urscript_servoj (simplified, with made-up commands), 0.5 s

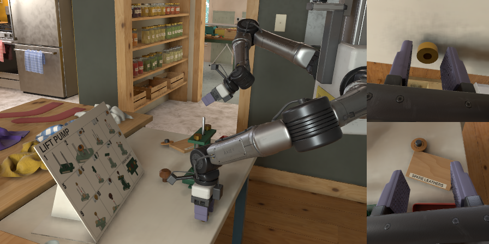R joints 112 40 -126 134 39 -86 -59, 494 -213 212, 75 -25 -62, -32 -95 0, 57. L joints 94 51 -125 99 87 -58 -152, 504 330 21, 0 0 -100, -33 -94 0, 41. Torso joints 301. Base. Camera 534 1226 617, 4 -94 -33, -100 -5 3
right: servoj([1.9601, 0.7065, -2.2028, 2.3345, 0.6801, -1.5002, -1.0279])
right: rq_move(100)
left: servoj([1.6419, 0.8942, -2.1895, 1.7224, 1.5229, -1.0073, -2.6479])
left: rq_move(144)
set_torso([0.301])
set_base([0.000, 0.000, 0.0000])

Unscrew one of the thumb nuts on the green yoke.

right: servoj([1.9536, 0.7053, -2.2065, 2.3323, 0.6716, -1.4996, -1.0241])
left: servoj([1.7960, 0.8790, -2.1158, 1.8457, 1.6074, -1.1735, -2.6529])
set_torso([0.305])
set_base([0.000, 0.000, -0.0001])
